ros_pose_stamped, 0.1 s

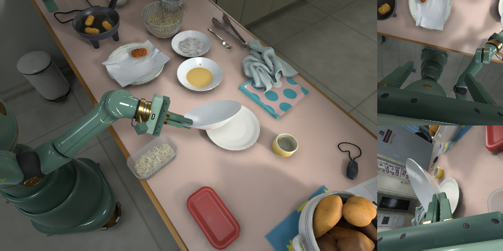R 581 -360 139, 71 -62 -34, -61 -30 -73, 4. L 411 -24 423, 0 0 -100, 0 -100 0, 110. Camera 385 -633 697, 30 41 -86, 82 -58 1
right_pose: {position: {x: 0.5805, y: -0.3597, z: 0.1391}, orientation: {x: -0.567, y: 0.590, z: -0.573, w: 0.048}}
right_gripper: {position: 0.0037}
left_pose: {position: {x: 0.4114, y: -0.0236, z: 0.4230}, orientation: {x: -1.000, y: 0.000, z: 0.000, w: 0.000}}
left_gripper: {position: 0.1100}

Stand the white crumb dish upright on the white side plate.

right_pose: {position: {x: 0.6067, y: -0.3603, z: 0.1314}, orientation: {x: -0.541, y: 0.641, z: -0.535, w: 0.100}}
right_gripper: {position: 0.0000}
left_pose: {position: {x: 0.4110, y: -0.0236, z: 0.4233}, orientation: {x: -1.000, y: 0.000, z: 0.000, w: 0.000}}
